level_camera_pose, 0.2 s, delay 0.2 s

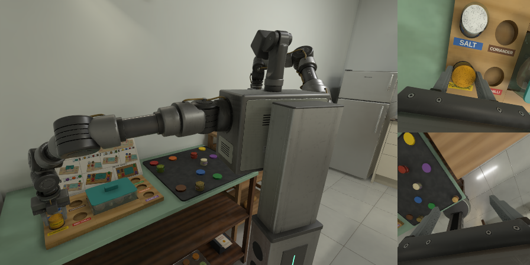R 377 223 1310, 0 100 0, 95 0 31, 110. L -546 571 643, -12 98 17, 80 -1 60, 49. Base. Camera 1402, 1 30 95, 100 -3 0
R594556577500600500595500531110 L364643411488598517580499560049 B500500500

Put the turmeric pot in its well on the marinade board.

L363645411488598517580500560037
